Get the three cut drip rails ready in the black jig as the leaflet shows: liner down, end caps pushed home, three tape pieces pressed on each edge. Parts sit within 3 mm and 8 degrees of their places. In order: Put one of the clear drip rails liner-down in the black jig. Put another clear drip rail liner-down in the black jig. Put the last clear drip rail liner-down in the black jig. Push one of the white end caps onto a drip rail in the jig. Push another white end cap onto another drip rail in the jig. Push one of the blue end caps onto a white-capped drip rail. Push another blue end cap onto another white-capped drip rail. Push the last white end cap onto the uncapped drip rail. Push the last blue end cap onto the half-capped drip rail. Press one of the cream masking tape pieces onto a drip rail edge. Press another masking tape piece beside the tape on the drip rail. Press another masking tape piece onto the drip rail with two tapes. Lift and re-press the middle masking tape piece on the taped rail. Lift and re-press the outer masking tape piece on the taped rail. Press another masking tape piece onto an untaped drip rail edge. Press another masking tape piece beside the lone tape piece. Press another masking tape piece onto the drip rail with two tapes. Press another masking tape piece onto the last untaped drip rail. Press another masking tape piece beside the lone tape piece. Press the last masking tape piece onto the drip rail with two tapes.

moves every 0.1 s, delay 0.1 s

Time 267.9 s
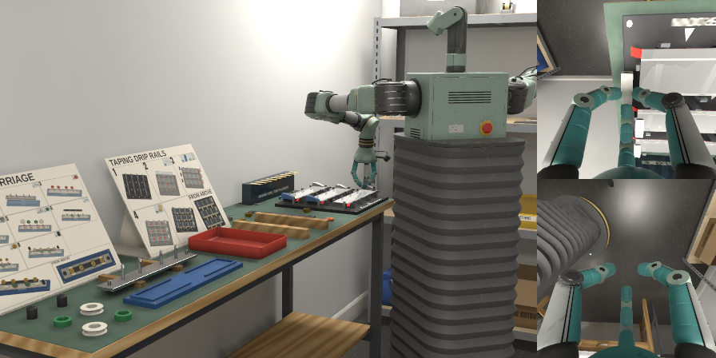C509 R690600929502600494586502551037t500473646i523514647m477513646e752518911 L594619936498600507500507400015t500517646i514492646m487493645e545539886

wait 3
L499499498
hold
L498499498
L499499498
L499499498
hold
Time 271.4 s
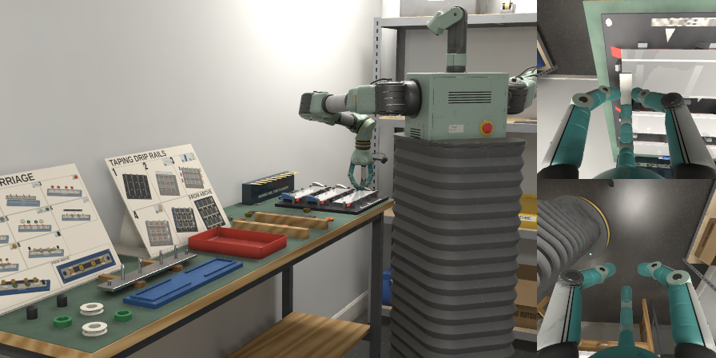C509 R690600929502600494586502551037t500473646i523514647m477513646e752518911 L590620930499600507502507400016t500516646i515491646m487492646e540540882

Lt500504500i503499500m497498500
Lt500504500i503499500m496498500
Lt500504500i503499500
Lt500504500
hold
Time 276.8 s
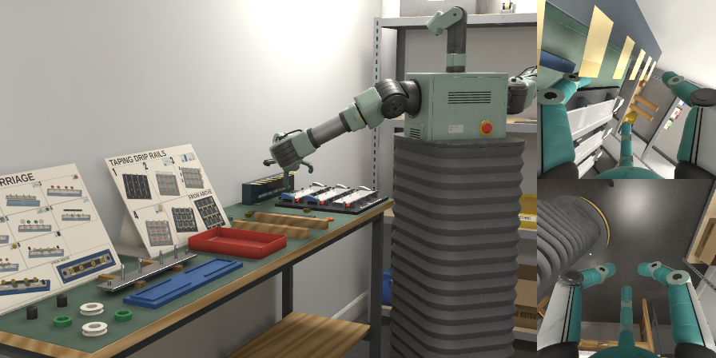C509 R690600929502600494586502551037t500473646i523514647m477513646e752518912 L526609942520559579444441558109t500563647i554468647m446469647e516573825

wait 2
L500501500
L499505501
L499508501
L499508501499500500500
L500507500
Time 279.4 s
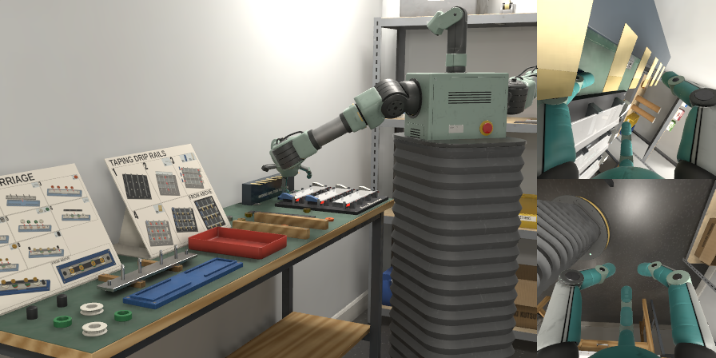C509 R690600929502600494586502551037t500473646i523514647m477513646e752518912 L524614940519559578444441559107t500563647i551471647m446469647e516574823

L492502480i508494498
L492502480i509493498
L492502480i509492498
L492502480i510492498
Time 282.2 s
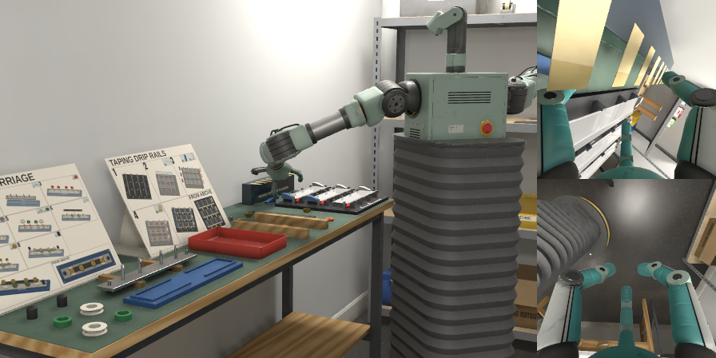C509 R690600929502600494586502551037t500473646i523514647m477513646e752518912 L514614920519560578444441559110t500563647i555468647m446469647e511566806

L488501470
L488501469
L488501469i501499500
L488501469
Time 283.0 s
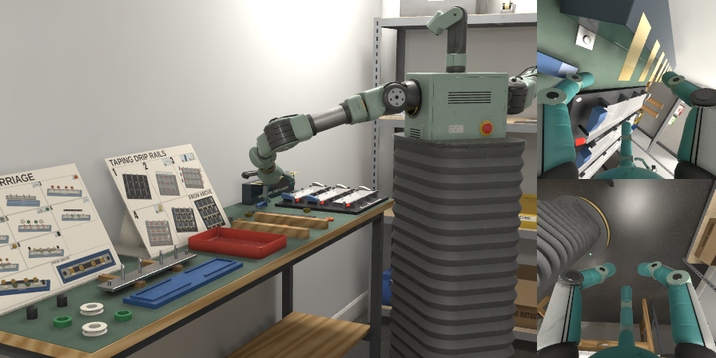C509 R690600929502600494586502551037t500473646i523514647m477513646e752518912 L505615901519559578444441559107t500563647i552471647m446469647e510556791

L489501471i506495499
L491501475i506494499
L493501480i507494499
L496501487i507494498
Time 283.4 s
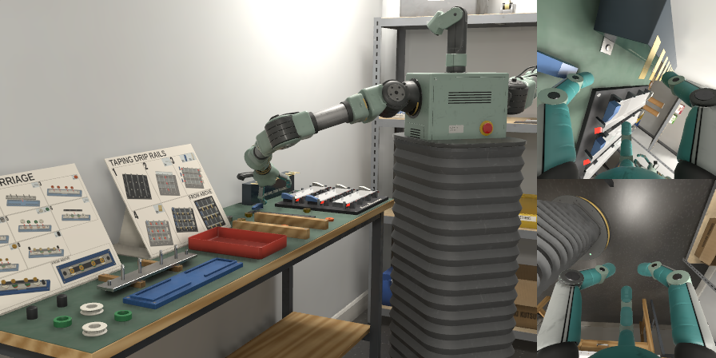C509 R690600929502600494586502551037t500473646i523514647m477513646e752518912 L502615893519559578445441559107t500563647i552471648m446469647e510554785

L498501492i508493498
hold
Li508493498
hold
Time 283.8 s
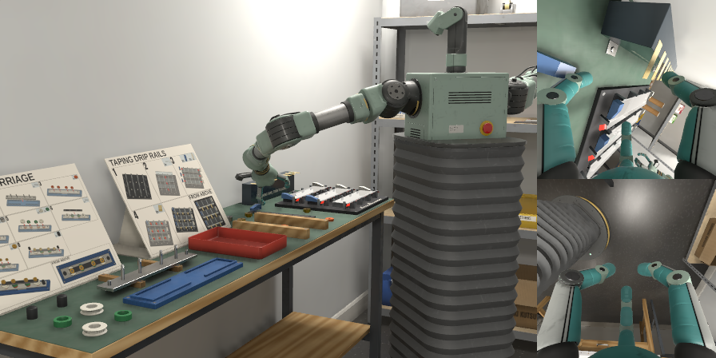C509 R690600929502600494586502551037t500473646i523514647m477513646e752518912 L501615891519560578445441559108t500563647i553470647m446469647e511553783

hold
L501498498i508493498
L501497498i509493497
Li508493497e498493501
Le495488506
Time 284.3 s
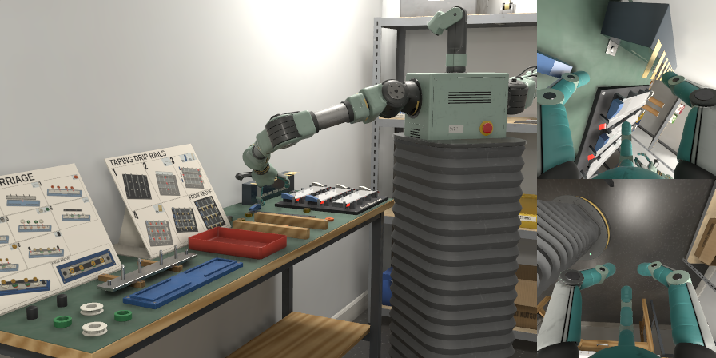C509 R690600929502600494586502551037t500473646i523514647m477513646e752518912 L501614891519560578445441559111t500563647i557467646m446469647e511553783

Le494483507
Li502498500e494482507
Li501498500e494484509
Li500499501e495484507
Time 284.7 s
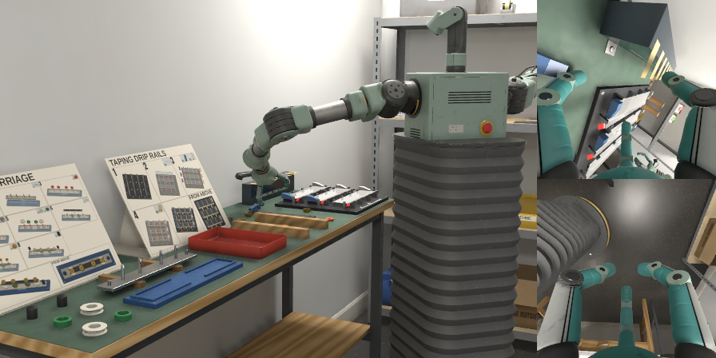C509 R690600929502600494586502551037t500473646i523514647m477513646e752518912 L501614891519560578444441559113t500563647i559465645m446469647e509548785

Li499500500e495485509
Le496487508
Li500501500e496488509
Le497489507
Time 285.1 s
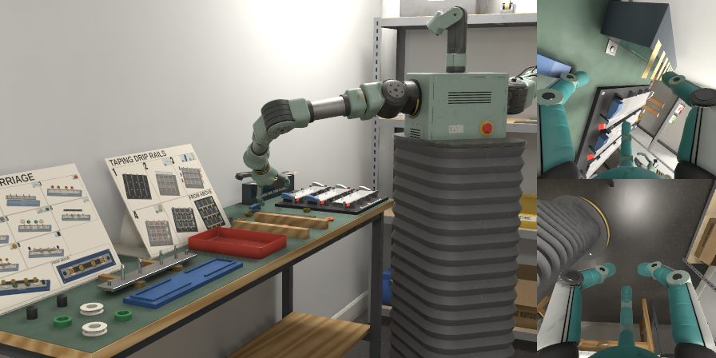C509 R690600929502600494586502551037t500473646i523514647m477513646e752518912 L501614891519560578444441559111t500563647i556467646m446469647e507542788

Li500500501e497489507
Li501500500e498490507
Li501500500
Le499494505
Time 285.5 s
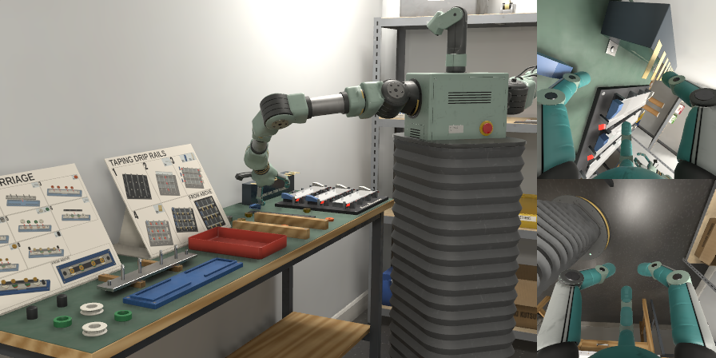C509 R690600929502600494586502551037t500473646i523514647m477513646e752518912 L501615891519560578444442559109t500563647i554468647m446469647e506538790

hold
hold
hold
Le500497501
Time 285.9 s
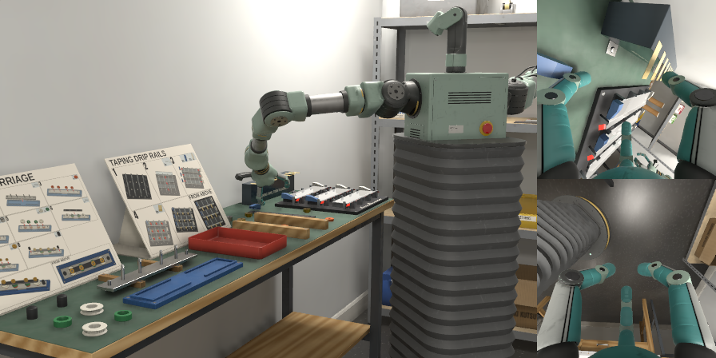C509 R690600929502600494586502551037t500473646i523514647m477513646e752518912 L501615891519560578444441559109t500563647i554468647m446469647e506536792

hold
L502496497t500495500i497502500m504502500e499494502
L501489495t500489500i490506500m510506500
Re498499501 L501481493500499499500t500489500e499474502
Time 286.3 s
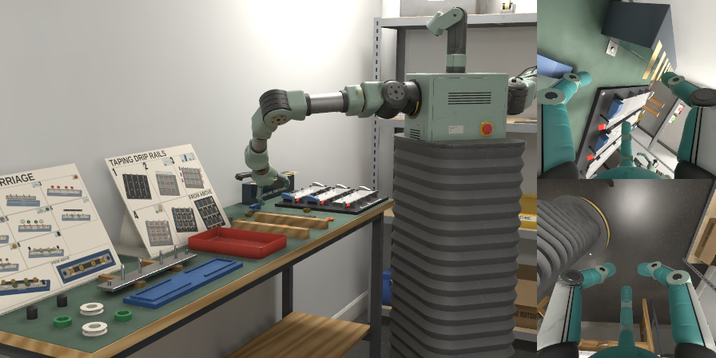C509 R690600929502600494586502551037t500473646i523514647m477513646e752518912 L501615891519560578444441559106t500560647i553469647m448469647e505535792

L504474488497495496500t500492500i490506500m510506500
L509471482494489491500t500495500i490506500m510506500
L517474474488481485500i490506500m510506500
L524482469484475479500t500496500i490506500m510506500
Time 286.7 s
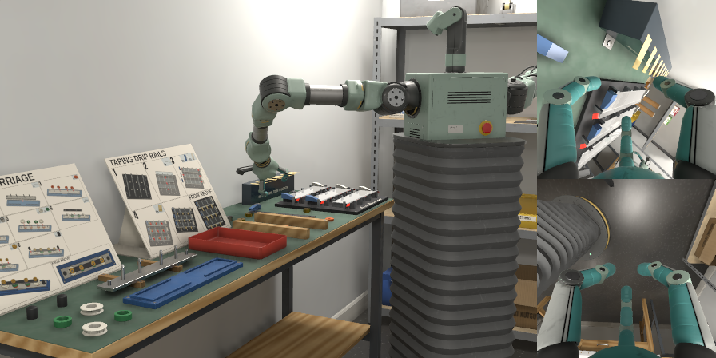C509 R690600929502600494586502551037t500473646i523514647m477513646e752518912 L502607888518561577437447557080t500550647i541477647m460477647e505524793

L532490466480469474500t500490500i489506500m511506500
L536495465477465471500t500488500i489506500m511506500
L539497465476462470500t500488500i490506500m509506500
L540499465475460470500t500487500i495503500m505503500
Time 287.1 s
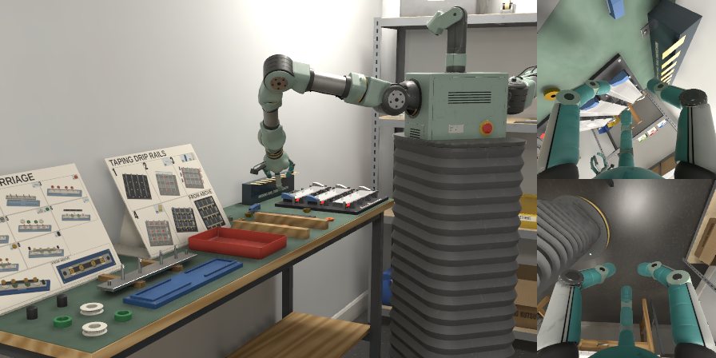C509 R690600929502600494586502551037t500473646i523514647m477513646e752518912 L511605878512573567410480538054t500540647i529484647m472484647e508509792

L541499465476459472500t500498499i497501499m503502499
L541499465477457474500t500489497i486508495m514508495
L539499466477455476500t500495500i498501500m501501500
L534499469477454479500t500490497i491506496m509505496
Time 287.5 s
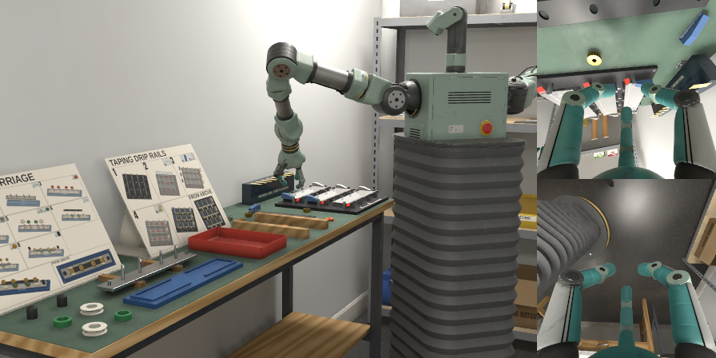C509 R690600929502600494586502551037t500473646i523514647m477513646e752518912 L523605866509586551401514493033t500529646i520489645m481489645e510500792

L523499477478453481500t500483494i483510491m516509491
L509499487479452484500t500501501i505497502m495497502
L491499500480450487500
L477499510480449490500i514492506m486492506e492510525
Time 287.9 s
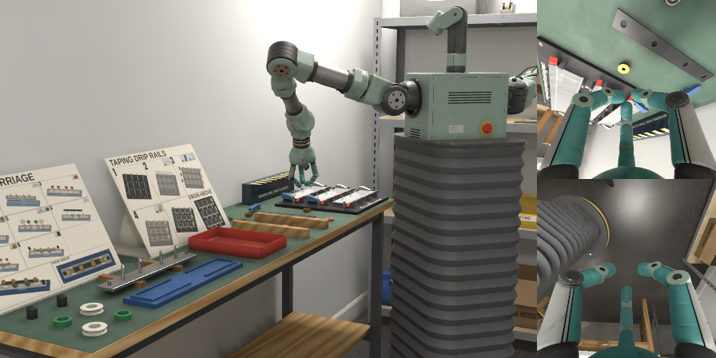C509 R690600929502600494586502551037t500473646i523514647m477513646e752518912 L530605859506594533424525441017t500520644i513493643m487492643e511500792

L466498519481448493500e492511533
L460498523482447496500m498499500e493507542
L457498524482447498500e498496556
L457499525483449499500
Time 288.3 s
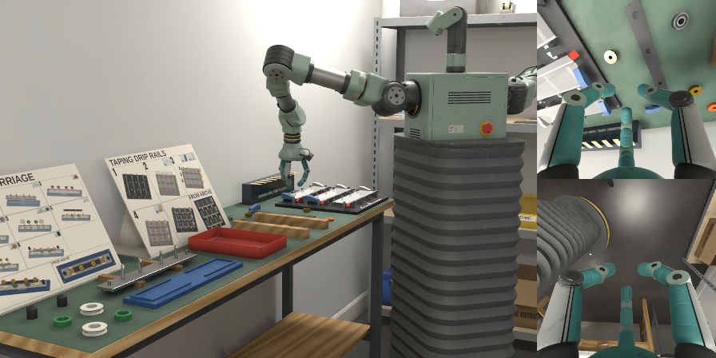C509 R690600929502600494586502551037t500473646i523514647m477513646e752518912 L518606864500599513472512405038t500527647i523487647m477487647e508502802

L459503526485455500500
L460508526488462500500
L461514525492473500500
L463519522495482500500
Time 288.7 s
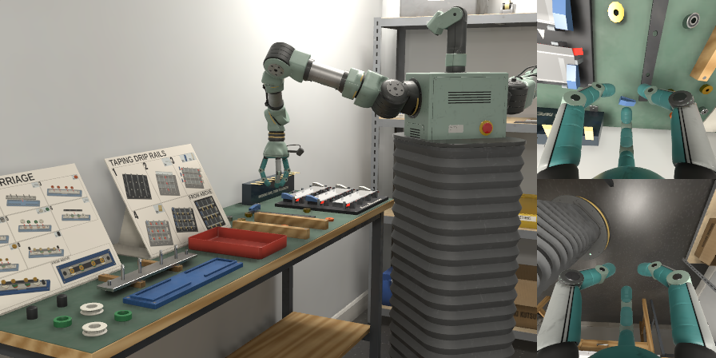C509 R690600929502600494586502551037t500473646i523514647m477513646e752517912 L504607872498600494521495402038t500527647i523487647m477487646e510499822

L467522518
L471521514499496500500
L478517511
L485512508
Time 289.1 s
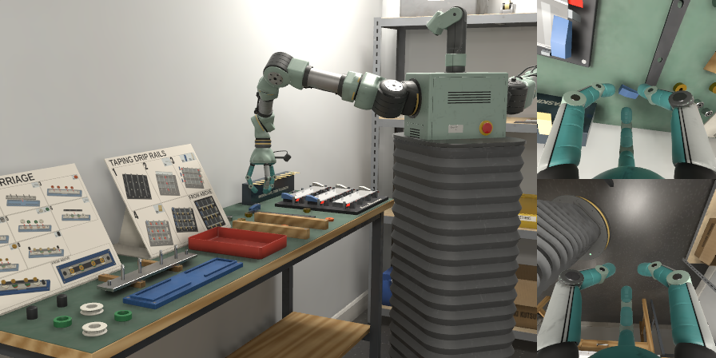C509 R690600929502600494586502551037t500473646i523514647m477513646e752517912 L493614878500600490532491406038t500527647i523487647m477487646e510507833

hold
hold
L500499499
hold
hold
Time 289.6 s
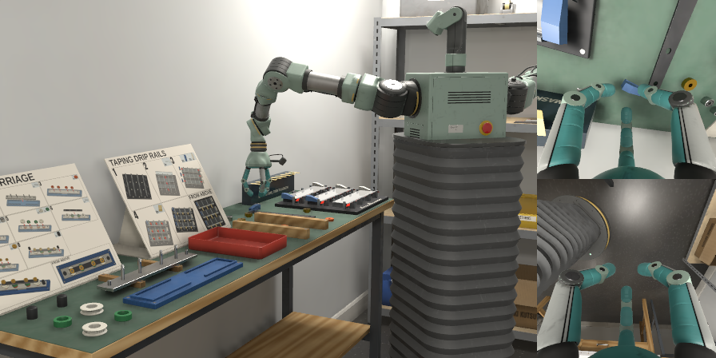C509 R690600929502600494586502551037t500473646i523514647m477513646e752517912 L490617880499600491532491406038t500527647i523487647m477487646e510511836

hold
L500503498
L498508496
L497515495501501500500
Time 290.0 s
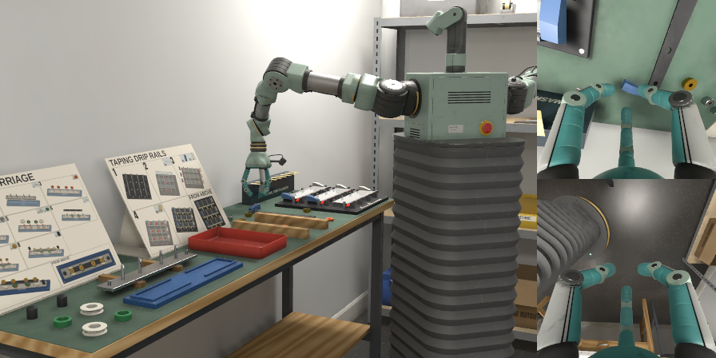C509 R690600929502600494586502551037t500473646i523514647m477513646e752517912 L490618880499600491532491406038t500527647i523487647m477487646e509511836

L497519494
L498520496e503510515
L500519497500501500500e509503527
L502514498e516494540
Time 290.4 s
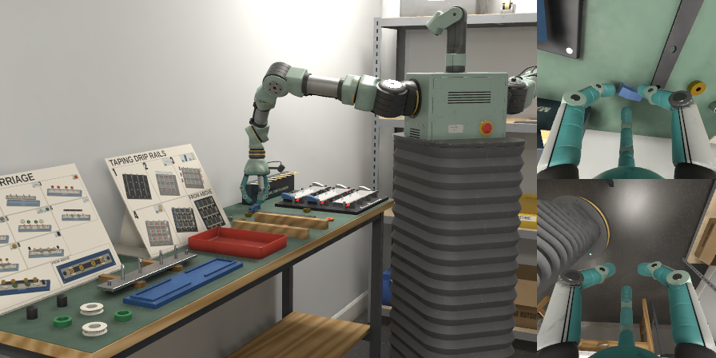C509 R690600929502600494586502551037t500473646i523514647m477513646e752518912 L489624879500600491531492405038t500527647i523487647m477487646e509515837

L500508499e520490543
L499502500501500502500e516491533
L498499500e510496520
hold
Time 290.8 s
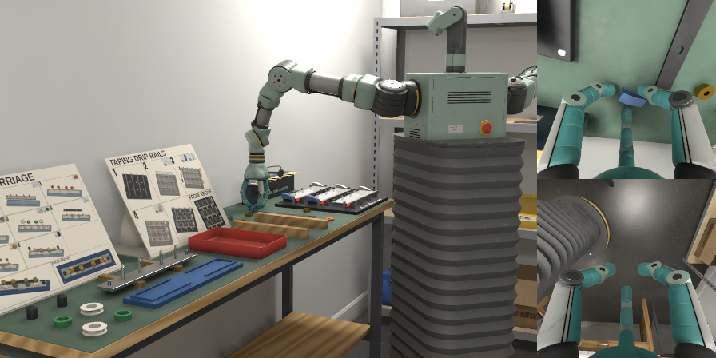C509 R690600929502600494586502551037t500473646i523514647m477513646e752517912 L489627879499600491531492405038t500527647i523487647m477487646e514512849

Lt500495500i496502500m503502500
Lt500489500i491505500m509505500
Lt500496499i495503499m504502499
Lt500497500i498501500m502501500
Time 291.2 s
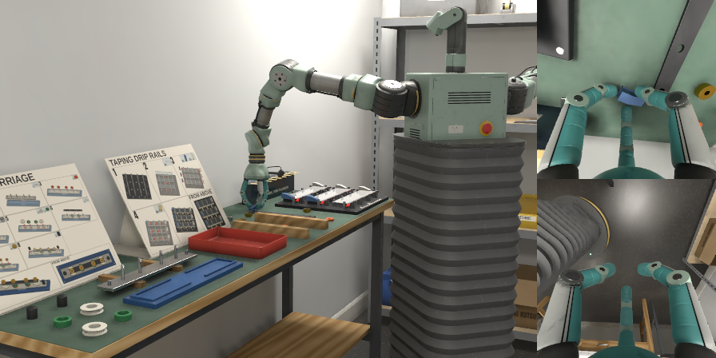C509 R690600929502600494586502551037t500473646i523514647m477513646e752518911 L488627879498600492531493405026t500520647i519489647m481489647e515511850

Lt500499500i499501500m501500500
L501498499t500495498i495503498m505503498
Lt500497500i497501500m502501500
Lt500499500i499500500
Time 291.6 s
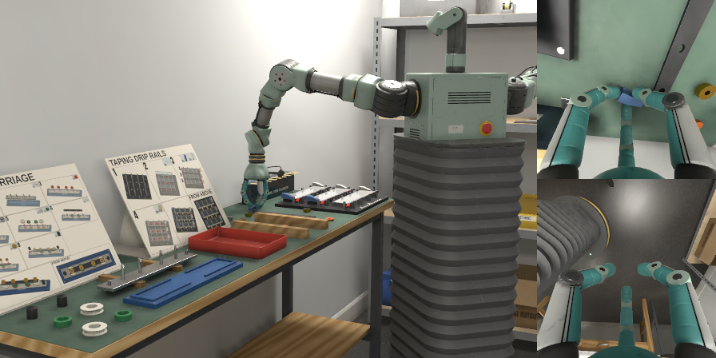C509 R690600929502600494586502551037t500473646i523514647m477513646e752518911 L489627879498600492531493405020t500517646i516491646m484491646e515511850

Lt500498500i497501499m502501499
Lt500497499i496503499m504502499
hold
Li497502499m503502499
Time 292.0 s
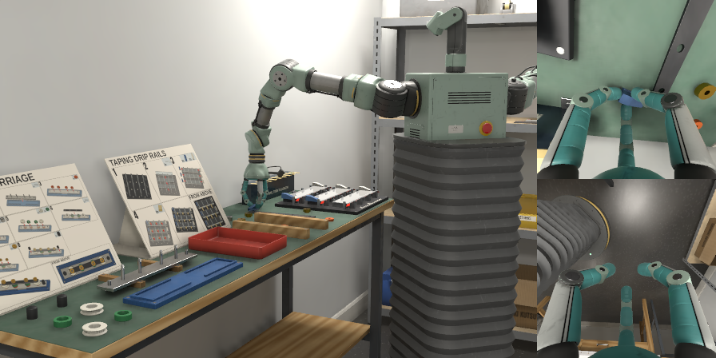C509 R690600929502600494586502551037t500473646i523514647m477513646e752518911 L488627879498600492531493405017t500516646i514492646m485491646e515511850

Lt500497498m503503498
Li497501498m504503498
hold
Lt500497499i496502498
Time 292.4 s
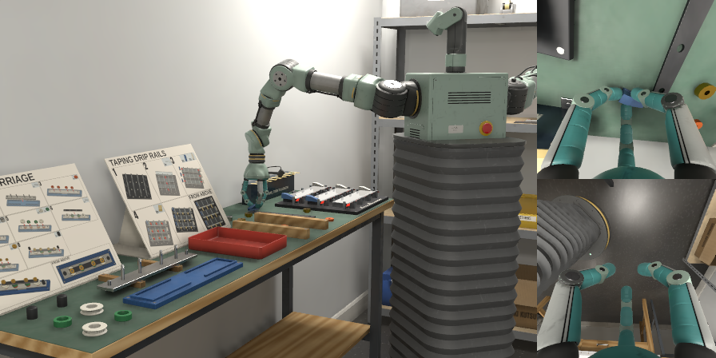C509 R690600929502600494586502551037t500473646i523514647m477513646e752518911 L488627879498600492531493405016t500516645i513492646m485491646e515511850

Lm504503498
hold
Lt500496499
L502495499
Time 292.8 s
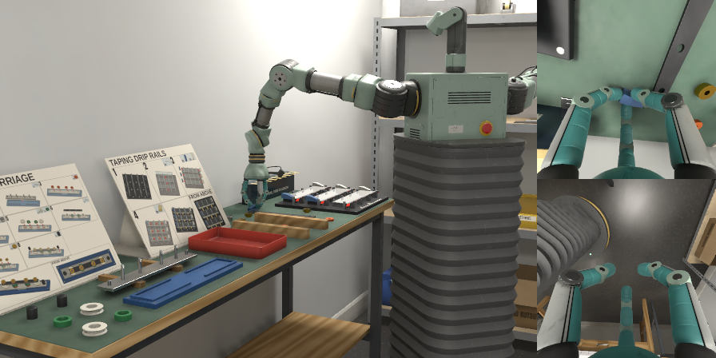C509 R690600929502600494586502551037t500473646i523514647m477513646e752518911 L488627879498600492531493405016t500516646i513492645m485491646e515511850

L503491499500500499500e499498498
L504482498t500496498m505504497e498491492
L507473496e497483484
L515463491e497473475
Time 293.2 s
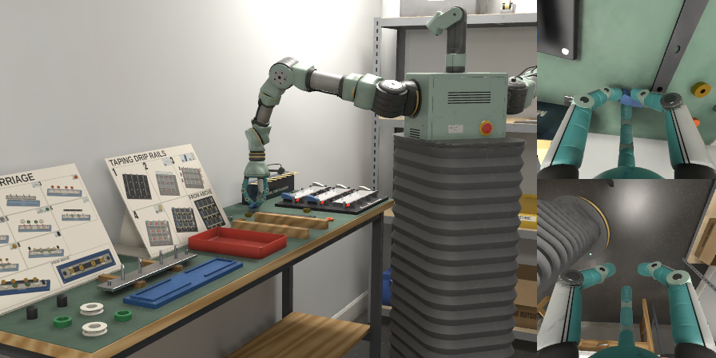C509 R690600929502600494586502551037t500473646i523514647m477513646e752518911 L489624879499600492531493405016t500516646i513492645m485491645e515510849

L525456485i496503498e500463470
L539455476e507453473
L551459466t500495498i495503497e511450474
L560469457499500500500e515453479
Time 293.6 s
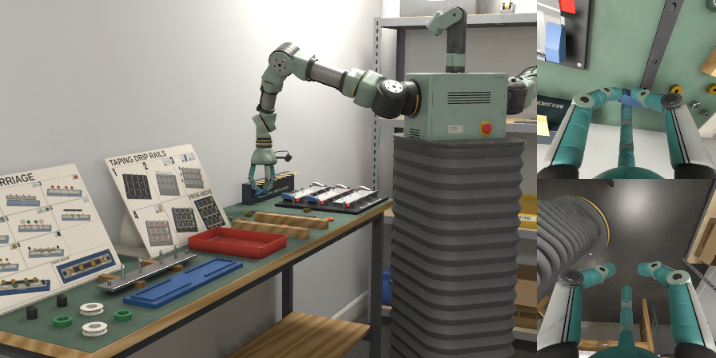C509 R690600929502600494586502551037t500473646i523514647m477513646e752518911 L497612874499600492531493405016t500516646i513493645m485492645e515498840

L565479451i495502498m505505498e516459484
L566488454e514470490
L566493462e509481493
L564495484e503495499
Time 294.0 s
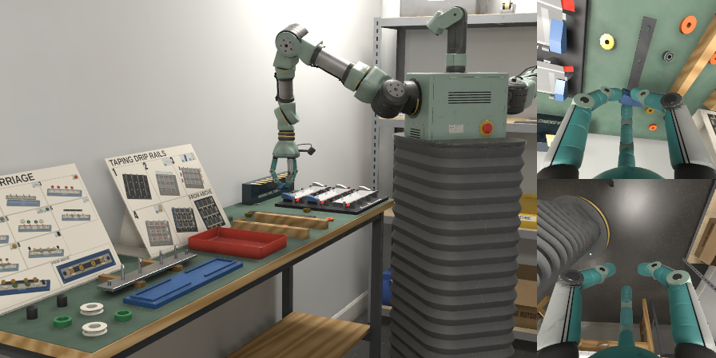C509 R690600929502600494586502551037t500473646i523514647m477513646e752518912 L517605859498600492531493405015t500515646i512492645m485492646e520484834

L560495507e499506507
L556494534e497516519
L552492553e498522531
L551491566e501525541
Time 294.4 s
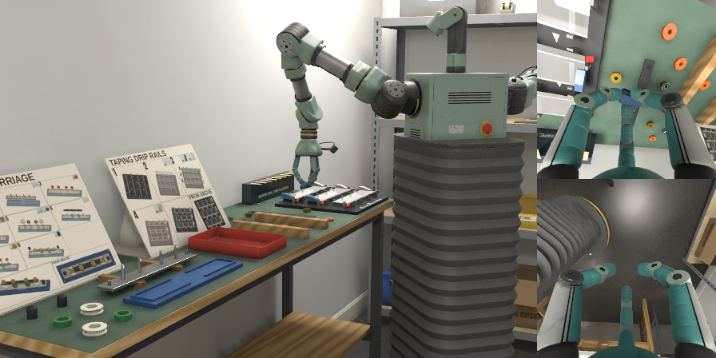C509 R690600929502600494586502551037t500473646i523514647m477513646e752518912 L536604862499600491531492405015t500516646i512492645m485492646e521483835

L550491570e508524549
L547491566i497503498m506504496e513522550
L543492558e515519546
L534493545e512517535
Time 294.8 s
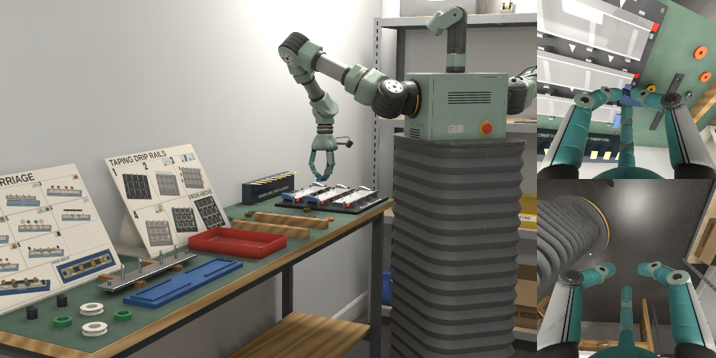C509 R690600929502600494586502551037t500473646i523514647m477513646e752518912 L552601884498600490531491405015t500516646i513492645m485492645e523490849

L524495531e510514526
L513497517
L506498508
hold
